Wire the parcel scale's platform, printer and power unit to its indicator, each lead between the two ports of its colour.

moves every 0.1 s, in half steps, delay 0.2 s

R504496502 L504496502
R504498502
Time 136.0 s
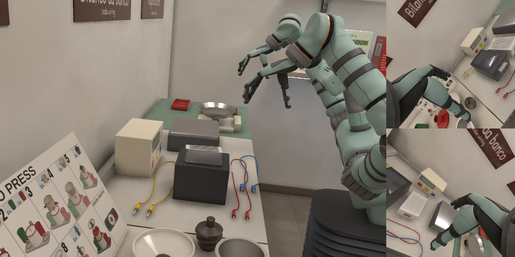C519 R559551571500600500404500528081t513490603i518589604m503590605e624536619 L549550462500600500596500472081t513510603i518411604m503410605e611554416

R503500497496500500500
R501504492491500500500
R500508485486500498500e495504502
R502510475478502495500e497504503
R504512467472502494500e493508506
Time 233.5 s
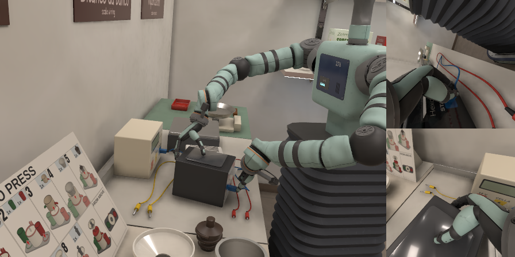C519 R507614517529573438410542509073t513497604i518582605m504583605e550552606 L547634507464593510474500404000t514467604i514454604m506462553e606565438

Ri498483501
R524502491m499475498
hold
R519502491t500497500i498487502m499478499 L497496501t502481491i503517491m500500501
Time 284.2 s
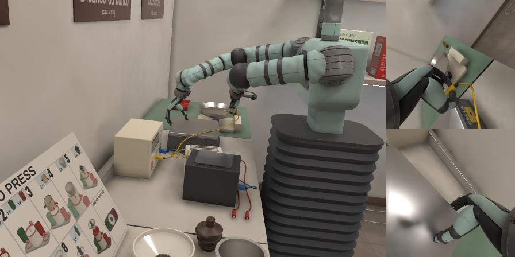C519 R492624646541591499409541504066t513500605i518578605m504579606e558548675 L553612650482598500493499400003t513472590i516452592m506463553e547551556

Ri499499500
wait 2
L503520493501496494500
Rm501499499 L503546488500494489500t502491496
L503562484501492487500t502492496i502509494
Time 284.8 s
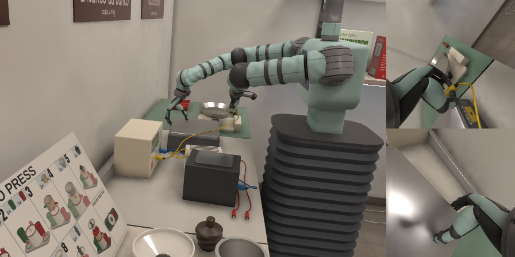C519 R492624646541591499409541504066t513500605i517579605m503579605e558548675 L553612650482598500493499400003t513472590i516452592m506463553e547551556

L502568481500492485500t502492497
Ri501498500 L499564482501494487500i501509495
L498556484501496492500
Rm500498501 L499544487
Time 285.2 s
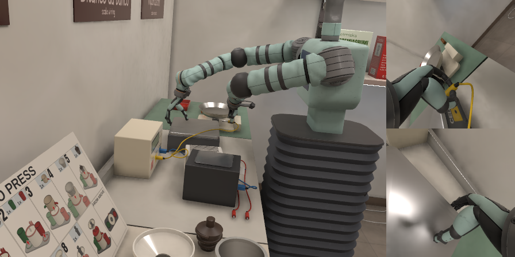C519 R492625646541591499409541504066t513500605i517579605m504579605e558548675 L553625647492600500498500400003t514472590i517452592m506463553e549560554

Ri500498501 L500532489500498500500
L501516492
hold
hold
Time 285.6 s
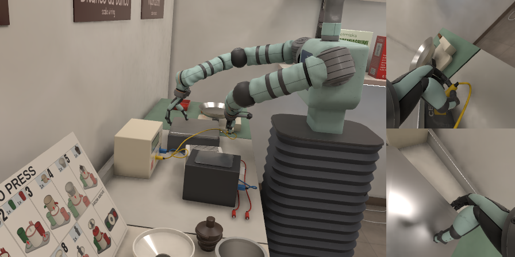C519 R492625646541591499409541504066t513500605i518579605m504579605e558548676 L552636645496600500501500400003t514473590i515452592m506463553e552567553

Li502508495
Rm500499500
hold
hold
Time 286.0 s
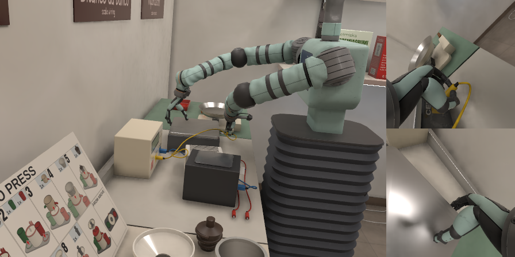C519 R492624646541591499409541504066t513500605i518578606m504578605e558548675 L552637644496600500501500400003t514472590i516452592m506463553e552567552

Ri500499500 L499498497500504500500
L495496498500508500500
L493496497
L493496497
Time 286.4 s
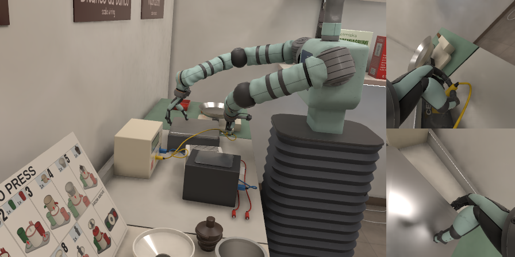C519 R492624646541591499409541504066t513500605i518579606m504579605e558548675 L552637644496600500499500400003t514472590i516452592m506463553e552567553

Ri500498500 L494496499
L494496499
Ri500498500
Ri500498500
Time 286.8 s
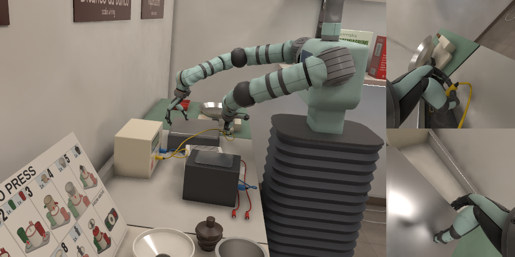C519 R492624646541591499409541504066t513500605i518579606m504579605e558548675 L550637645496600500497500400003t514472590i516452592m506463553e552566553

L502496496
hold
Ri500499500
L501496498t503489495i501511493
L497498501t503487494i502513492
L493498501t503486493i501514491
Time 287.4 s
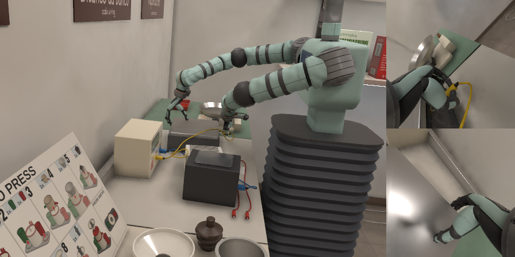C519 R492624646541591499409541504066t513500605i518579605m504579605e558548675 L549637644496600500497500400003t514472590i516452592m506463553e551566553

Rm499499500 L492496499
R501496498m499499499 L492496499
L490496498
L489496495
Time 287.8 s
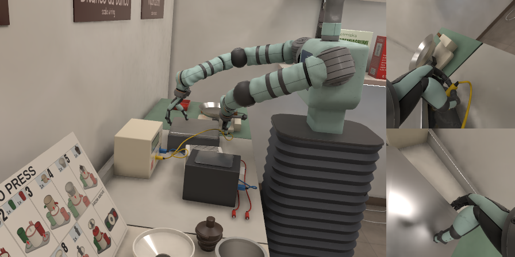C519 R492624646541591499409541504066t513500605i518579605m503579605e558548675 L547637645496600500497500400003t516472590i516452592m506463553e552566554

Rm500499500 L488496497
Rm501499500 L486498496
L487496494
L487496494
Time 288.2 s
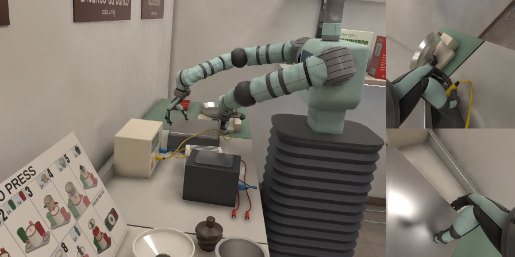C519 R492624646541591499409541504066t513500605i518579605m503578605e558548675 L545637645496600500497500400003t517472590i517452592m506463553e552566554

Rm500499501 L485496495
R499498497 L483496495
hold
hold
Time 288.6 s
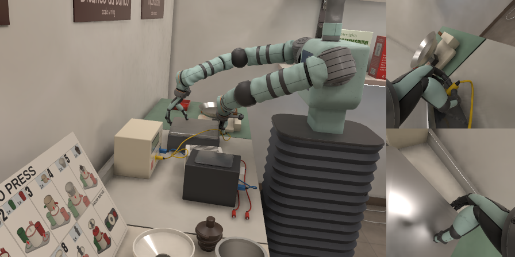C519 R492624646541591499409541504066t513500605i518579605m503579605e558548675 L544637645496600500497500400002t518472590i517452592m506463553e552566554

Ri499500500
Ri499500500 L493496495
hold
R499498497i501500500
Ri501500500m501500500
Rm500501500
hold
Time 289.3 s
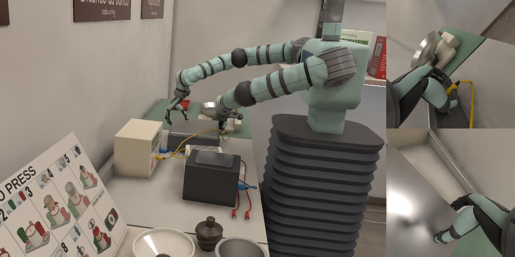C519 R491624646541591499409541504066t513500605i517578605m503578606e558549674 L543637645496600500497500400002t518472590i517452592m506463553e552566554

hold
L499496497t499492496i500509495
L503496499t500499499i500502499
Lt500501500i500499500
L503498499500502500500t501501500i501498500
L510498498500514500500t500502500i500498500
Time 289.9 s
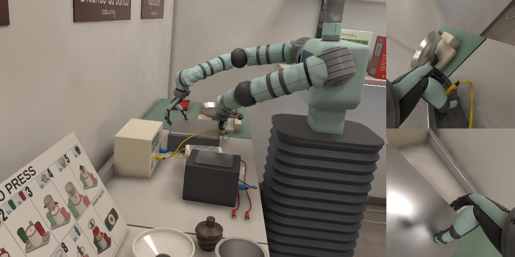C519 R491625646541591499409541504066t513500605i518578605m503579605e558549674 L544637645496600500497500400003t517473590i515452592m506463553e552566555

L518498495500526500500t500502500i501497500
L520500494500530500500t499506501i500493500m500501503
R503496497 L518498493501528498500t498504500i499493499m500500505
L513496495503518499500t497502500i498495499m500500506
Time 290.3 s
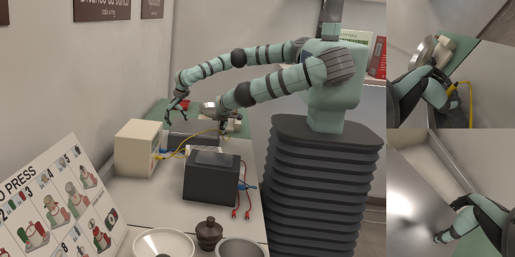C519 R491625646541591499409541504066t513500605i518578605m503579605e558549675 L545637645496600500487500401007t517475590i516449592m506463553e553567555

L506496496i498499500m500500505
Lt499499500i499501500m500500505
hold
Lt500497500i500503500
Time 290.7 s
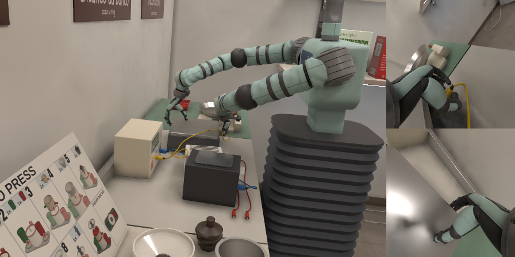C519 R491625646541591499409541504066t513500605i518578605m503579605e558549675 L547637644496600502473501404013t515478591i515443591m506463559e554569555

Lt500495500i501505500
Li501505500
Li501505500
Li500505500
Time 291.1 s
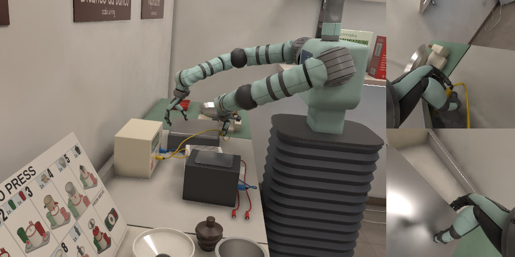C519 R491625646541591499409541504066t513500605i518578605m503579605e558549675 L547637644496600502473501404009t515476591i515445592m506463562e554569555

Lt500499500i500505500
Lt500498500i500503500
Li500499500
Lt500498498i501504498
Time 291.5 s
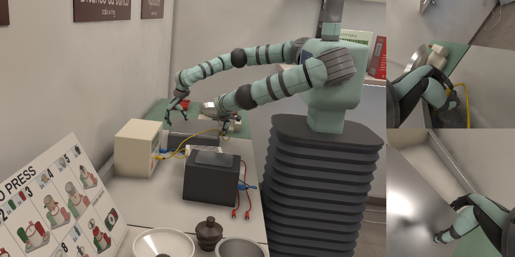C519 R491625646541591499409541504066t513500605i518578605m503579605e558549675 L547637644496600502473501404003t515473591i515451592m506463562e554569555

Lt501492495i502510494m500500498
Lt501490494i502513493m500500497
Lt501493497i502509496
Lt500493497m500500497
L502496496t500491496i500510494m500500497
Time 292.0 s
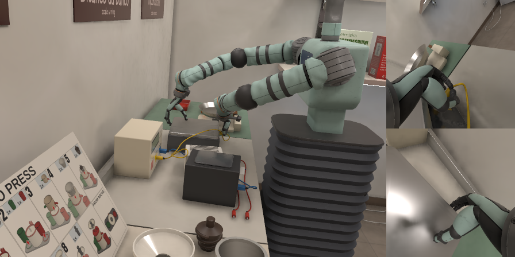C519 R491625646541591499409541504066t513500605i518578605m503579605e558549675 L548638644496600502473501404000t515471589i516453591m506463560e554569555

L500498496t500488495i500512493
L495498496t500487493i501514491m500500497
L493498495t500485492i502515490
L493498495499500502500t501484491i503517489m500500498
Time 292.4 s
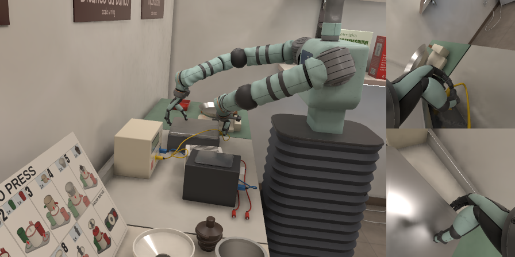C519 R491625646541591499409541504066t513500605i518578605m503579605e558549675 L547638644496600502473501404000t516471590i517453592m506463557e554569555

R501498498 Lm500500498
hold
Lm500499498
L492496494
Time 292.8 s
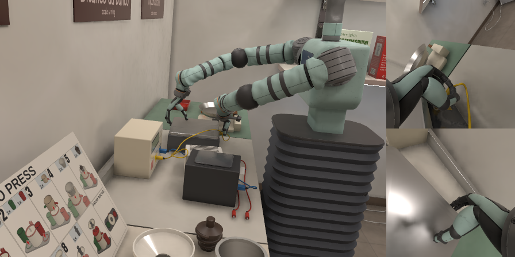C519 R492624646541591499409541504066t513500605i518579605m503579605e558549674 L547638645496600502473500404000t518467589i516454591m506463554e554569555

R505498498 L489496491
R510498498 L483498488
R511498496 L479498488
R510498498m500498500 L477496488
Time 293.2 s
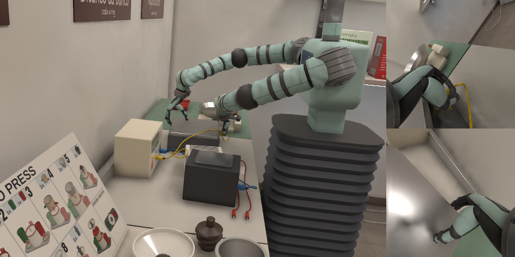C519 R492625646541591499409541504066t513500605i518579605m503579605e558549675 L547637644496600502473500404000t518467589i516454592m506462553e554569555

R508498497i499496501m500496500 L480498487
Rm500494500 L482498486500500500500
Ri499493501m500493500
Ri499492501m500492500
